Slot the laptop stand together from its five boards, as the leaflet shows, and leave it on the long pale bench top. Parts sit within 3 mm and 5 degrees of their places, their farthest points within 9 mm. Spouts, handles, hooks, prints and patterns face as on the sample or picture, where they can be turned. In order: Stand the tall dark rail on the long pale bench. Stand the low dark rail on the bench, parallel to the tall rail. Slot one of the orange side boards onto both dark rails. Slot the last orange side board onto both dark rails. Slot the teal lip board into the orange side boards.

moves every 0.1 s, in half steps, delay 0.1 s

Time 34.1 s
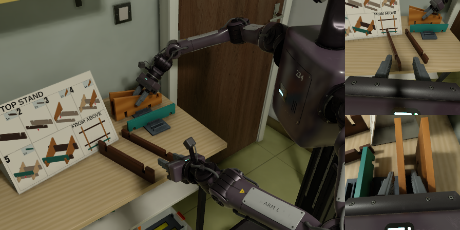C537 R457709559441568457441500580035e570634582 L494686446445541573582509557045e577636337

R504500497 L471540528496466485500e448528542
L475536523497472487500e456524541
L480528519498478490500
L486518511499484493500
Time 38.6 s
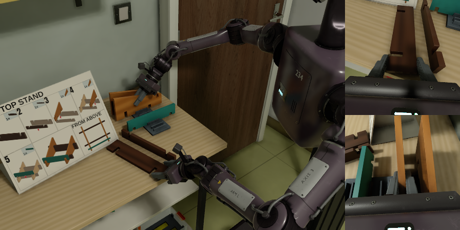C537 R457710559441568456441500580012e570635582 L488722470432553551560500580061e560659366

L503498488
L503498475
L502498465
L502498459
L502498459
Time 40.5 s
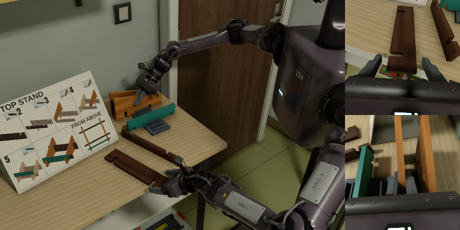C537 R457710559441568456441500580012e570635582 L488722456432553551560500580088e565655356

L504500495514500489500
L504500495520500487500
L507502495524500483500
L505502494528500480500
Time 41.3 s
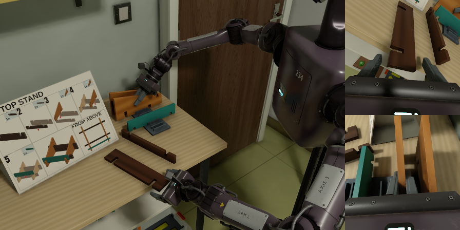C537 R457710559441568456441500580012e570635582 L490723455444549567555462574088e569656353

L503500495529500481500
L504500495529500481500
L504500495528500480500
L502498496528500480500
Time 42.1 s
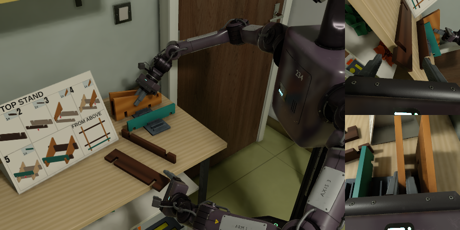C537 R457710559441568456441500580012e570635582 L490723454457532585535419548088e572660355

L500498496529500481500
L500498496528500478472
L497498496528500478500
L498498499528500480474
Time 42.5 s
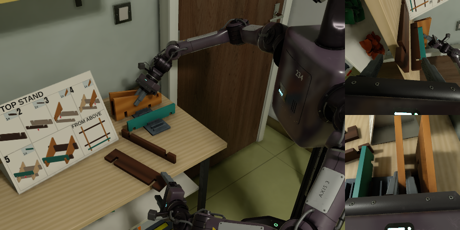C537 R457710559441568456441500580012e570635582 L489723453462519591521406528076e573664358

L496498498527500482500
L497498496524500483490
L499498497520500486500
L499498497516500490494
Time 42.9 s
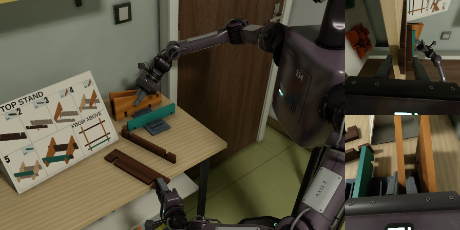C537 R457710559441568456441500580012e570635582 L488723453464506593506401509040e573668364

L501498498510500494500
L501498498504500495500
hold
L501498498
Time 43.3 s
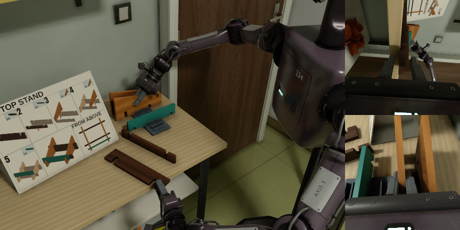C537 R457710559441568456441500580012e570635582 L488723453464500593500400500034e573670366

L501498498500500500466
hold
hold
hold
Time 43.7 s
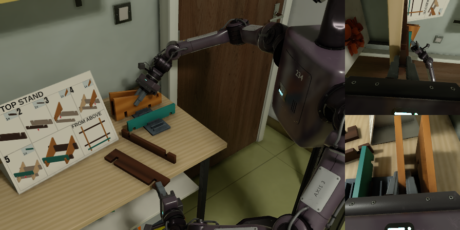C537 R457710559441568456441500580012e570635582 L488723453464500593500400500012e573670366

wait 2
L503494499496500505500
L502490501492500507500
L501484503486500511500
L498480504481500515500
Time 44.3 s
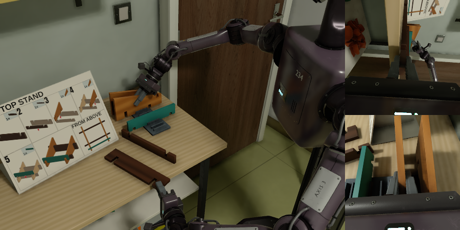C537 R457710559441568456441500580012e570635582 L488722453464503593502400504012e573669365

L498478504477500520500
L498478504474500521500
L498478504473500523500
L497480505473500523500
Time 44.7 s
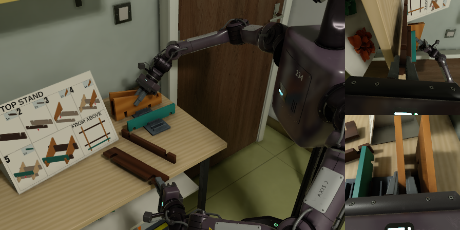C537 R457710559441568456441500580012e570635582 L487718454463514592515403521012e572664359

L497484505474500521500
L498484504474500521500
L498486504473500523500
L496486505473500523500e482474491
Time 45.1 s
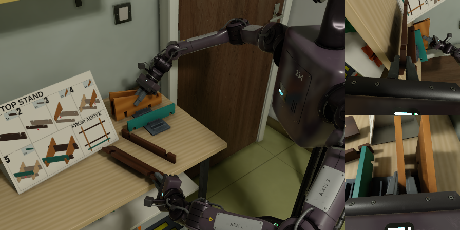C537 R457710559441568456441500580012e570635582 L486715455459527587530414541012e570659355

L496488505472500522500e481476493
L496490503472500522500
L498492504474500521500
L496490503474500521500
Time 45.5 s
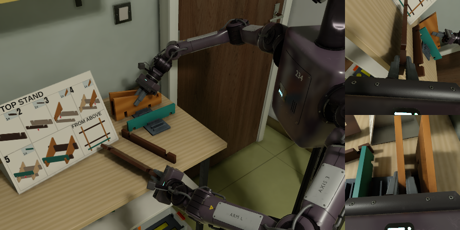C537 R457710559441568456441500580012e570635582 L485713457454539580543431558012e567654353

L496492503472500522500
L496494503472500522500
L496496503474500521500
L496496505474500521500
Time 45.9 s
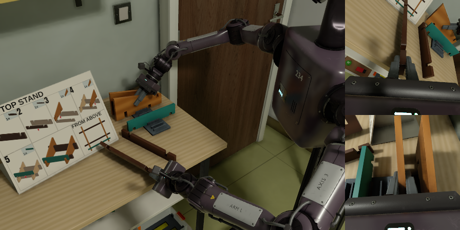C537 R457710559441568456441500580012e570635582 L483712457447547570552453571012e565651353

L496496505472500522500
L496496503472500522500
L496496500474500521500
L496496503477500520500
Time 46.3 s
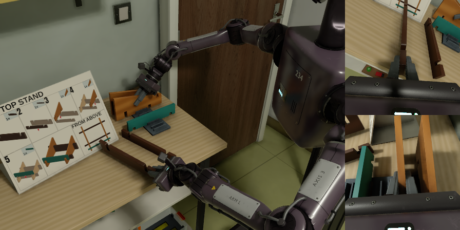C537 R457710559441568456441500580012e570635582 L482712458439552559558478579012e562650355

L497498501481500515500
L498498499486500511500
L500498500492500507500
L502496501496500505500
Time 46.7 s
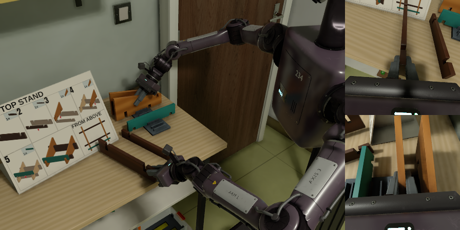C537 R457710559441568456441500580012e570635582 L481712459433553551559497581012e560650357

L503498499498500504500
hold
hold
hold
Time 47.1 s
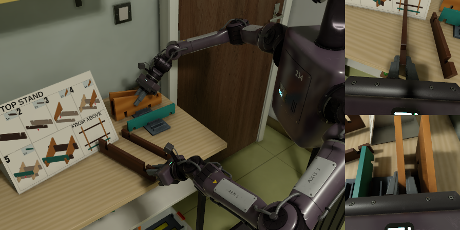C537 R457710559441568456441500580012e570635582 L481712459432553550559500581012e560650357

L501502498
L501508498
L501510498
L501508498
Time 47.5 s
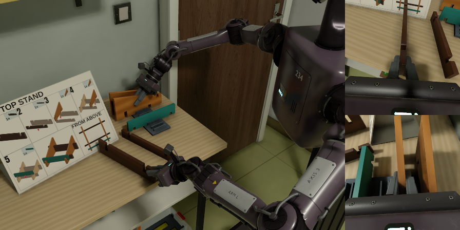C537 R457710559441568456441500580012e570635582 L481713459432553550559500581012e560651358

L502504501
hold
hold
R503480499
R504462497
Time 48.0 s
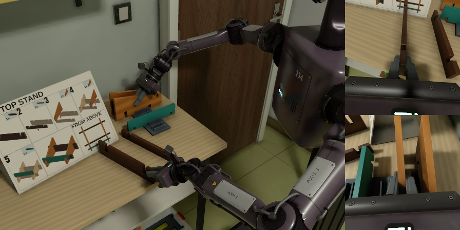C537 R457710559441568456441500580012e570635582 L480714459431553550559500581012e559651358

R507444490
R514432476500498500500
R525428454499494502500
R535432433499490502500
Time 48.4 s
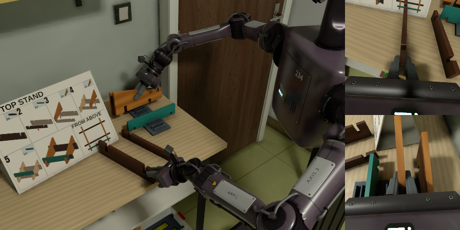C537 R458699556442569456440500580012e572628584 L480714459431553550559500581012e559651358

R544448415500488500500
R548464408500488500500
R548482401498488499500
R549492399498488499500
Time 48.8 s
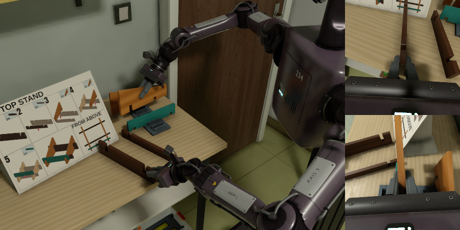C537 R466688539445568452434500575012e577618587 L480714459432553550559500581012e559651358

R548500401500488500500
R550504402500488500500
R551506400498488499500
R551506400500488500500
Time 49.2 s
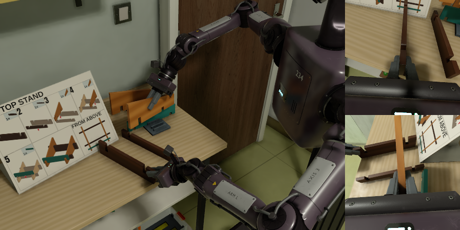C537 R476688517450568447428500569012e576618587 L480714459432553550559500581012e559651358

R548506401500488500500
R546508407500488500500
R541508420500490500500
R534506436499494502500
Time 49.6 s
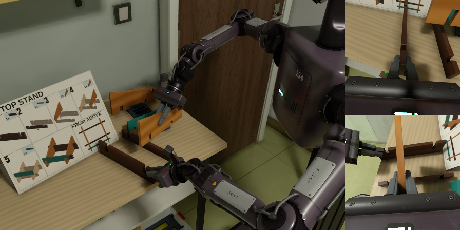C537 R486690496455569443422501562012e573628585 L480714459432553550559500581012e559651358

R522502455499496502500
R516502472
R510500485
R506498492
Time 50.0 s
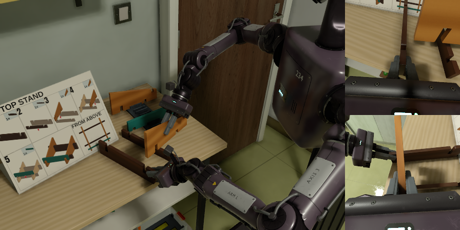C537 R491691485457568441420500560012e571634583 L480714459432553550559500581012e559651358

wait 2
R503498499
hold
R502498496
R494498486
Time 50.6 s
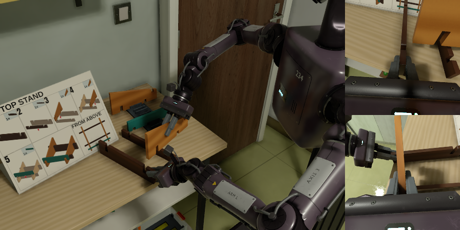C537 R492692484457568441420500560012e571635582 L480714459432553550559500581012e559651358

R483498472
R473500460502500501500
R469502454
R474508458
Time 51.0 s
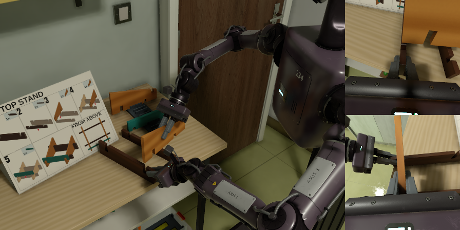C537 R488692479457568441420500559012e566642578 L480714459432553550559500581012e559651358

R480514468
R489518481
R498522495
R503524499
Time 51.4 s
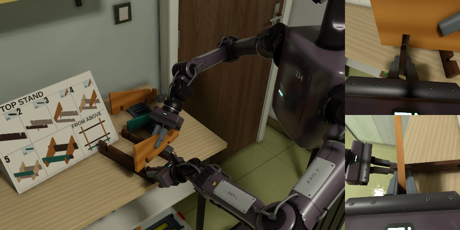C537 R483695472457568441420500559012e560650571 L480714459432553550559500581012e559651358

R504524500
R504526502
R503528499
R503518499
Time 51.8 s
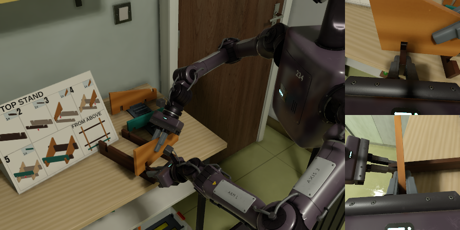C537 R483700472456567441420500559012e562651571 L480714459432553550559500581012e559651358

hold
hold
R504510502504498495500
R504514502
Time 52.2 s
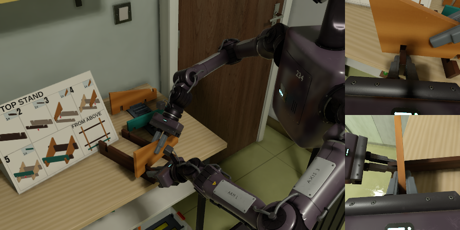C537 R483702472456567440419500559012e562652571 L480714459432553550559500581012e559651358

R504518502
R504520500
R506520501
R505520503
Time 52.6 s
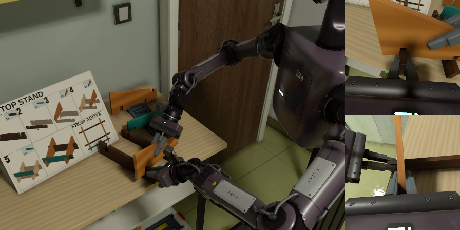C537 R483704472457568440419500559012e562653571 L480714459432553550559500581012e559651358

R504514502
hold
hold
R504504502
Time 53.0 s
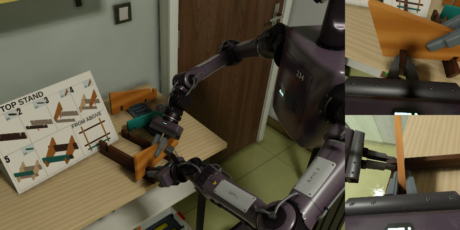C537 R483705472457568440419500559012e562653570 L481714460431553550559501581012e559651359

R504498502
R504492500
R504488500
hold
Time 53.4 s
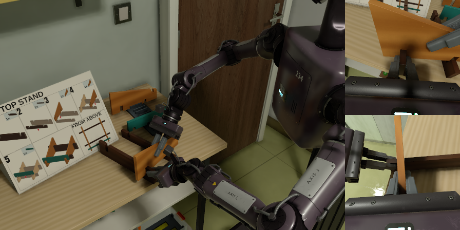C537 R483705472458569441419500559012e561653570 L480714459432553551559500580012e559651358

R502490501
hold
hold
R504498502499500502500
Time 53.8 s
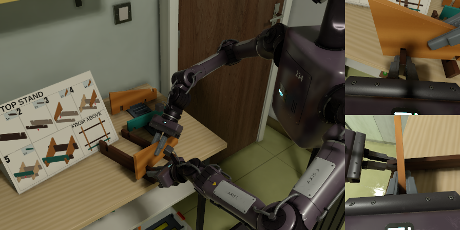C537 R483704472458569441419500559012e561652570 L480714460432553551559500580012e559651358

R505498503498498504500
hold
hold
R503504499
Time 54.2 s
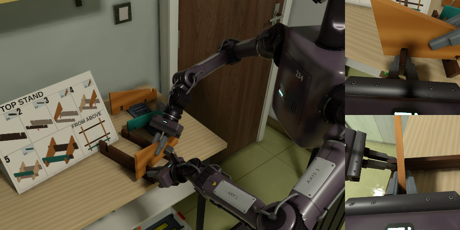C537 R483704472457568440418500558012e562652571 L480714459432553550559500581012e559651358

R503510499
R503516499
R503520499
hold
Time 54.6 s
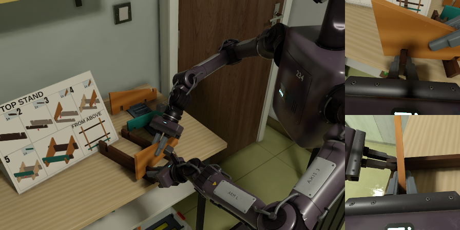C537 R483705472457567440418499558012e562652571 L480714459432553550559500581012e559651358

hold
L503498499500500500500
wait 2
R504504500
R504498500
R504492500
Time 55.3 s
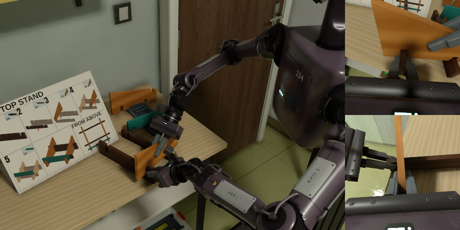C537 R483705472457567439418500558012e563653571 L480714459431553550559500581012e559651358

R504488500
R504488500
hold
R503494499
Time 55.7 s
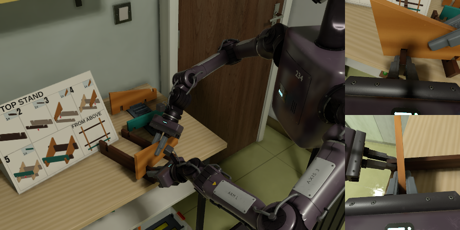C537 R483704472457568440418500558012e562652571 L481714459432553550559500580012e559651358

hold
hold
R501498498
R502500496
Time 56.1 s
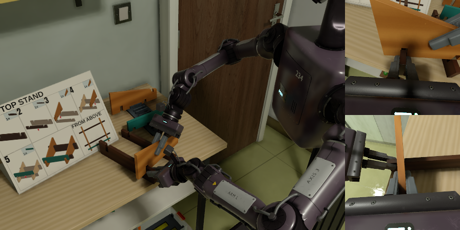C537 R483704472458568441418500558012e562652571 L481714459432553550559500581012e559651358

hold
hold
R503504499498498499500
R503510499
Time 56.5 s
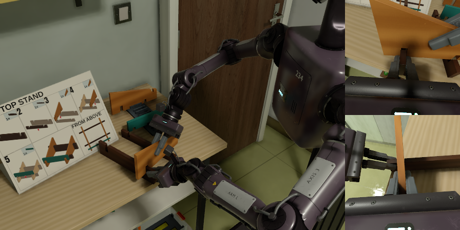C537 R483704472457568440418500558012e562652571 L480714459431553550559501581012e559651358

R503514499500500500500
R503516499
R503514499
hold
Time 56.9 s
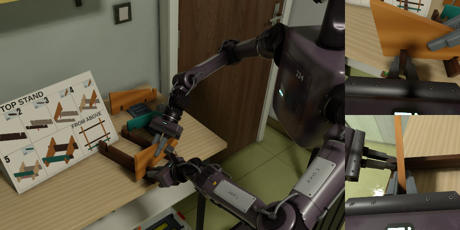C537 R483705472457567439418500557012e562653571 L480714459431553549559501581012e559651358

R503510499
hold
R503508499
R503504499
R503496499
R503490499
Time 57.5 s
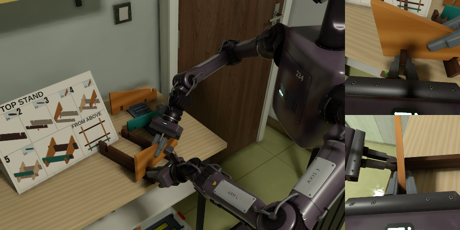C537 R483705472457567439418500557012e562653571 L480714459431553550559501581012e559651358

R503486499
hold
hold
hold
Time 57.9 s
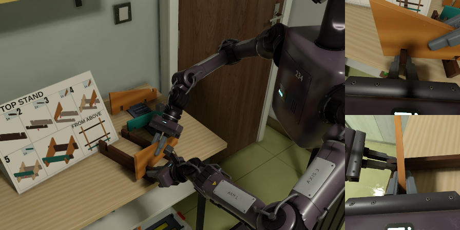C537 R483704472458568440418500558012e562652571 L480714459431553550559500581012e559651358

hold
L501500498500500500500
R504498500
R504504500
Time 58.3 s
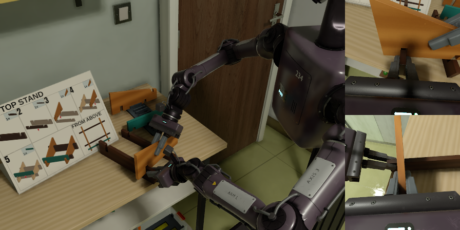C537 R483704472458568440418500558012e562652571 L480714459432553550559500581012e559651358

R504510500
R504514500
R503518499
R503516499
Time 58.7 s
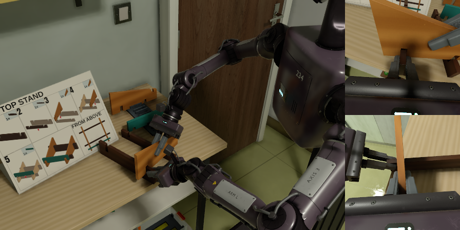C537 R483705472457567439418500558012e562652571 L481714459431553550559501581012e559651358

hold
hold
R504504500
R504496500
R504490500503500499500
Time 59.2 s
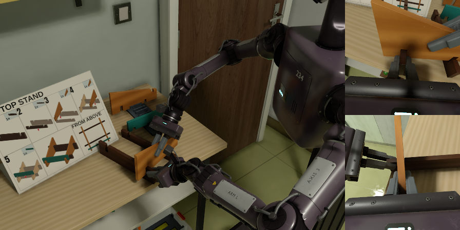C537 R483705472457567439418500558012e562653571 L480714459432553550559500581012e559651358

R504486500
hold
hold
hold
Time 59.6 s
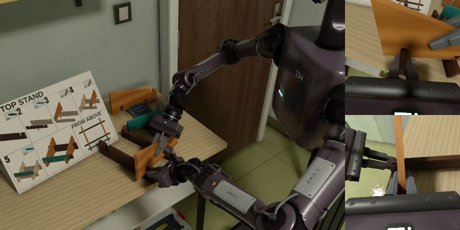C537 R483704472457568440418500558012e562652571 L480714459432553550559499581012e559651358

R503496499
hold
R502498496
R500498496
R500498496
R502500496
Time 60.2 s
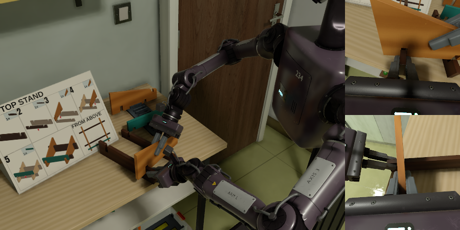C537 R483704472458568440418500557012e562652571 L480714459432553550559500581012e559651358

R501504498
R501510498
R503516499
R503518499
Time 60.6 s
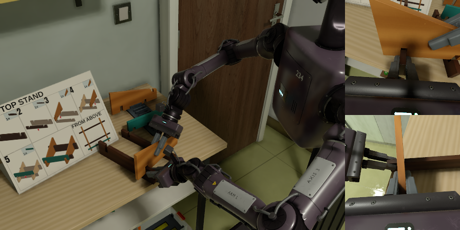C537 R483704472458568440418500557012e562652571 L480714459431553549559501581012e559651358

R501514498
hold
R503510499
hold
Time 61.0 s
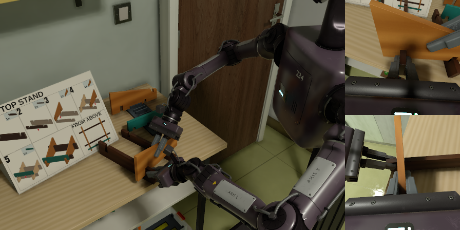C537 R482706472457567439418500557012e562653570 L480714459431553549559501581012e559651358

hold
R505506503 L505498504503500499500
R506506505503500499500 L506498505
L506498505
